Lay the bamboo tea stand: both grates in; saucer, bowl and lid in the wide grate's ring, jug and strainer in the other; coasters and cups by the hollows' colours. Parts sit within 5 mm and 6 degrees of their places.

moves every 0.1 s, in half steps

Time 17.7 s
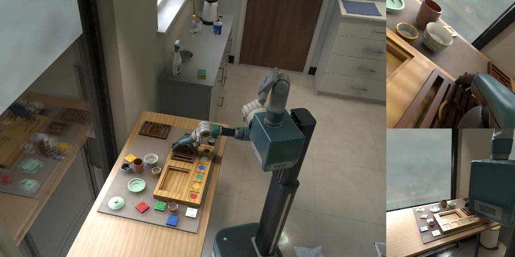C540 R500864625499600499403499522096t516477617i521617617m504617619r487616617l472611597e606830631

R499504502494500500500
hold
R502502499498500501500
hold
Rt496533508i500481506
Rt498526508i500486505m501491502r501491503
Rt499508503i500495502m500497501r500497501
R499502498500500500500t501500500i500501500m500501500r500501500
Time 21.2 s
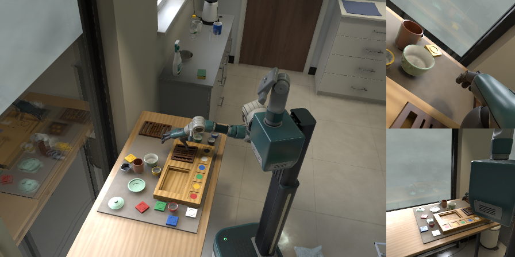C540 R483855630485599503404484522096t515471614i521622614m504622615r487623611l472617592e595832633

R467514507505500511500
R486510502
hold
hold
hold
hold
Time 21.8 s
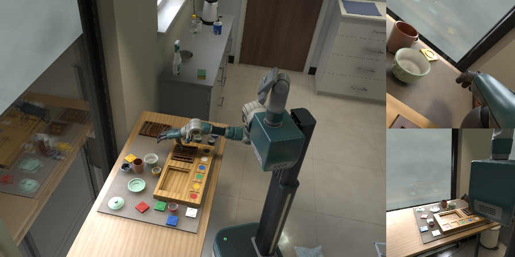C540 R478857631480598505404479521096t515471614i521622614m504622615r487623611l472617592e593833632

R501510498
R501518498501502502500
R502518499
R502510499
R498506499
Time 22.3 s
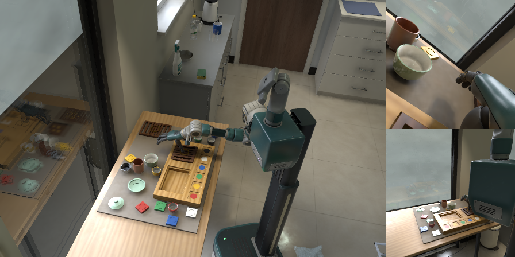C540 R478860632479598505405479522096t516471614i521622614m504622615r487623611l472617592e593833630

R493504498
R492504500
R492502500t500501500
R491502498
hold
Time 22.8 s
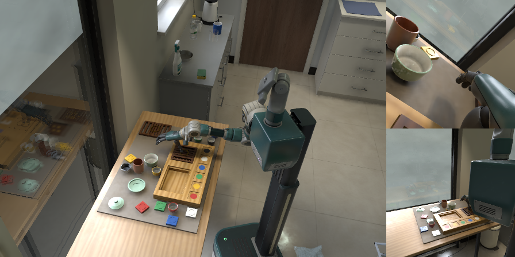C540 R476860632480598505405479522096t515471613i521622614m504622615r487623611l472617592e591834630

R499496498
R502492499
R502480499
R505470496500500500500
R521472492496500495500
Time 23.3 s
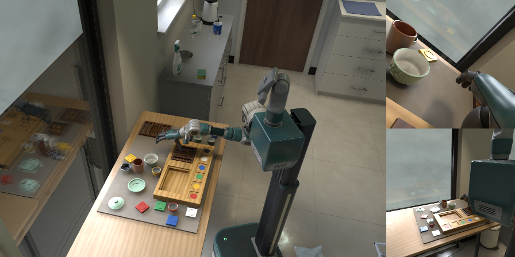C540 R477857632479598505405479522096t515472614i521622614m504622615r487623611l472617592e591833631

R540482488495498489500
R552490485494498487500
R556496484494500487500
R556498484494500487500
R556498484494500485500
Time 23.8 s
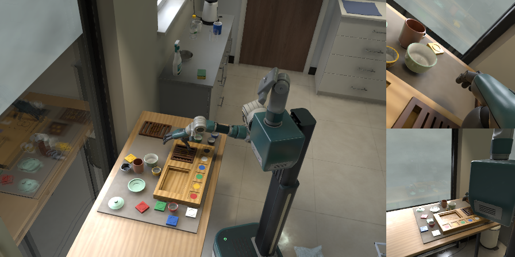C540 R489855628490599500403490522096t515472614i521622614m504622615r487623611l472617592e598831633

R556498484494500485500
R550498486494500487500
R533498491
R513500496499500496500
R501500498
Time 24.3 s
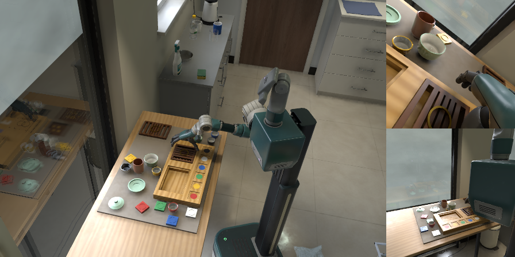C540 R500854626498600496403499522096t515472614i521622614m504622615r487623611l472617592e604829633

hold
hold
hold
R493492506500504500500
R485486519500510500500
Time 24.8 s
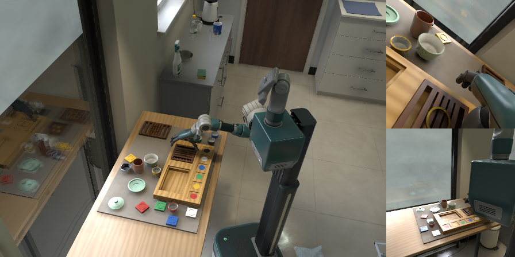C540 R499854627499600496403500524096t515472614i521622614m504622615r487623611l472617592e603829634

R465484543500524500500
R448488565502538499500
R438490576502552499500
R437492578501560498500
R438494576503562497500
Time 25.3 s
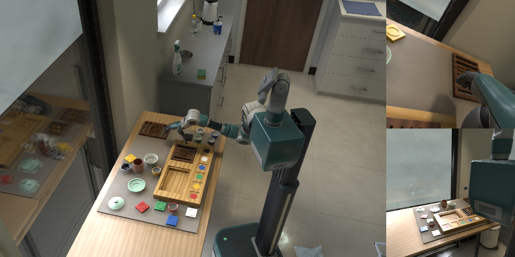C540 R484851645499600497421501561096t515472614i521622614m504622615r487623611l472617592e585833632

R442494573504562499500
R445494568504562499500
R446494567504562499500
R446494567504562499500e400478493
R446494567504562499500e397468496
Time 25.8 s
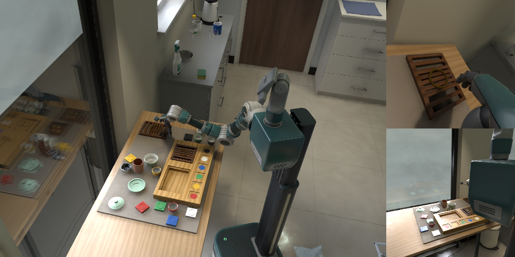C540 R471850661499600498460501592096t515472614i521622614m504622615r487623611l472617592e559831628

R443494570504562499500e393456495
R440496573504560499500
R441500571504552499500
R445506568504544499500
R457514554504534499500
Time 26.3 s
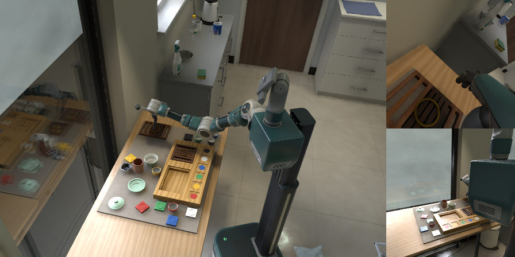C540 R454851682501600500513500599096t515472614i521622614m504622615r487623611l472617592e532816627

R471522537504524501500
R487520518502514501500
hold
hold
R503498497
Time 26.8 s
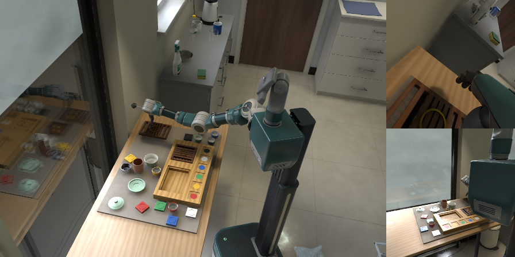C540 R451854686500600501522499598096t515472614i521622614m504622615r487623611l472617592e524808627

hold
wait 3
R505496496
hold
hold
hold
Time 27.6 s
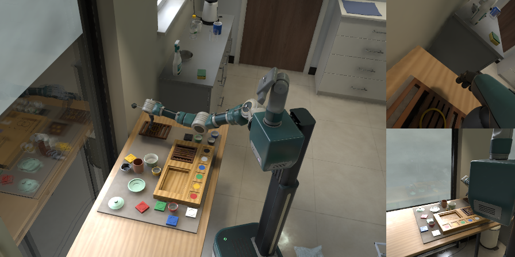C540 R451854686500600501522499598096t515472614i521622614m504622615r487623611l472617592e524808627

R502504499e495498504
R502516499e495512504
R504528499e496526501
R503532497e496530499
R503522497e496520501
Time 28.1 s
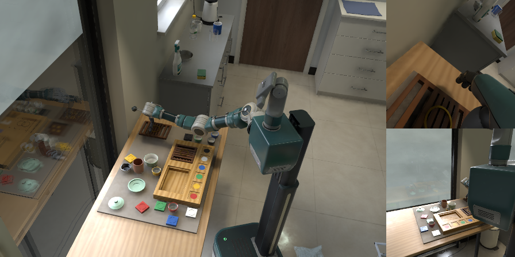C540 R451860686500600501522499598096t515472614i521622614m504622615r487623611l472617592e524814627

Re496506501
hold
hold
hold
R506518498
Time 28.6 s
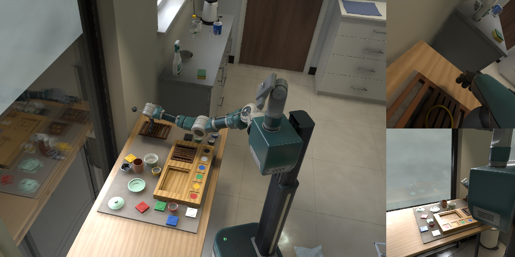C540 R451861686500600501522499598096t515472614i521622614m504622615r487623611l472617592e524815627

R508536500500502500500
R510546499
R506542500
R506536498
R504524499
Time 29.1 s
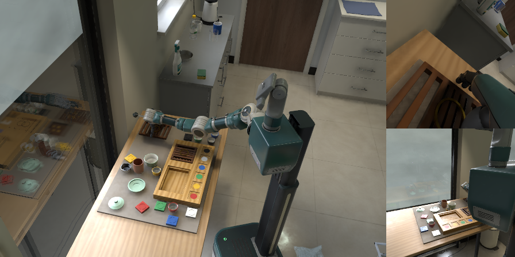C540 R452872686501600501522499597096t515472614i521622614m504622615r487623611l472617592e523815626

R503512497
hold
hold
R504496499
hold
hold
R504496499
hold
hold
R504496499
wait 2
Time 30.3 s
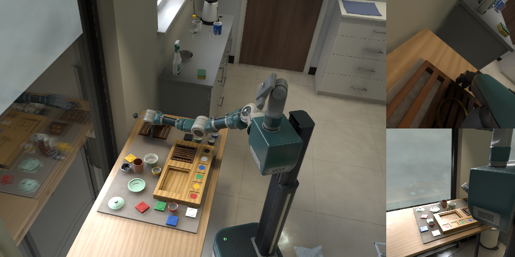C540 R452873686501600501522499597096t515472614i521622614m504622615r487623611l472617592e523815626

Rt500505503i500494504m500495504r500494504l500494505
Rt500510506i500489507m500490507r500489507
Rt500511506i500496502m500498500r500494504l500498502
Rt501510504i500497501m500500498r500499500
Rt501514505i500495502m500499499r500499500l499502499
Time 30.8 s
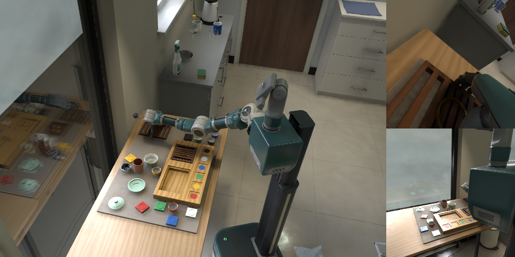C540 R452873686501600501522499597096t515476616i521619616m504619617r487618615l472613596e523815626

Ri500493503m500496502l500499501
Rt500512505i500491504m500495502r500498501
Rt499512505i500490504m500494502r500497501
Rt499514505
R503498497t499516505i500489504m500494502
R503490497t499517506l500499500
R503478497t499518506i499488505m500494502
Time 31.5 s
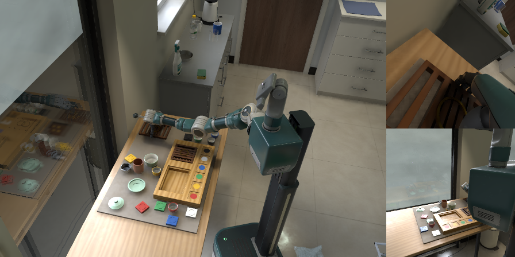C540 R452873686501600501522499597096t515477617i521618616m504618618r487618614l472610598e523815626

R506458486501496502500
R514440463501486502500t499520506i500487505m500493502r501497501
R525434435500476500500
R532442410500468500500t499521506i500486505m500492502
R538452391498460501500t499522507i499485506m500491503
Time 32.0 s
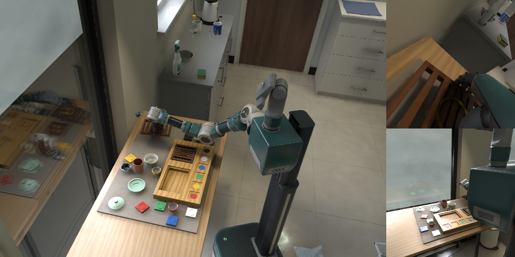C540 R456859674499600502507498600096t515478617i521618617m504618618r488618614l472610598e534827624

R541464380498454501500
R542472378498448499500t500524507i499484506r500496502e570548488
R541480376498444499500e568540491
R541484376498442501500t501527507i500484505m500491502e566532491
R541488374498442501500t501528507i500483505m500490502r500495502e564526490
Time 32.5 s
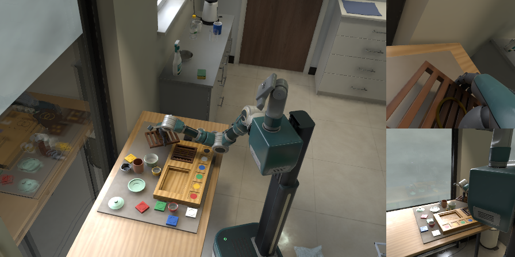C540 R466852643498600501462498592096t515477617i521618617m504618618r488618615l472610598e553840621

R542492371498440501500e559522494
R542496371498440499500t499529507i499481506m501489502e554518493
R541498374498440499500t499530508e548514494
R539502374496442501500t498531508i500480507r500495502e542512494
R540506372496446501500t499532508m500488503e537512491
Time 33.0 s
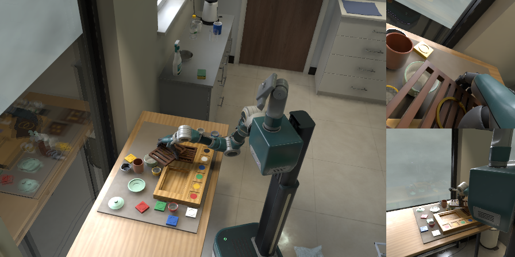C540 R477852610498600499420499560096t515478617i521617617m504617618r487618615l472610598e567844619

R540508372498450501500t499534508i500479507e530510487
R540512376498456501500e525508485
R536520386498462501500t500536508i499478507m500488503r500494502
R529524406498472501500
R519526436498482501500t500538508i499477507m500487503
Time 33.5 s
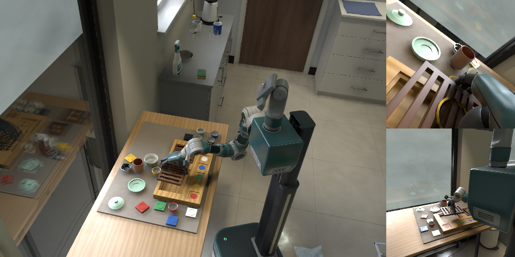C540 R487856581498600498404498527096t515478617i521617617m504617618r487617615l472610598e574847615

R510522464498490501500
R506512486
hold
hold
Rt499537507
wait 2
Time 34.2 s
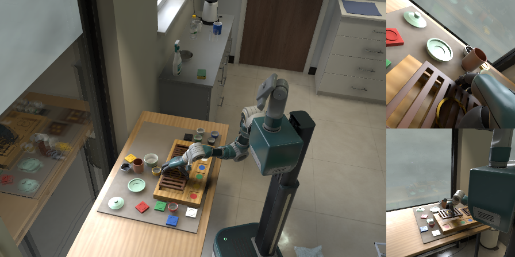C540 R488859576498600497403499523096t515478617i521617617m504617618r487617615l472610598e576847614

R499500498
hold
Rt499536507i500476507m501486503
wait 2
R501506498508498500500
R503510497513498501500t498535507r501493503
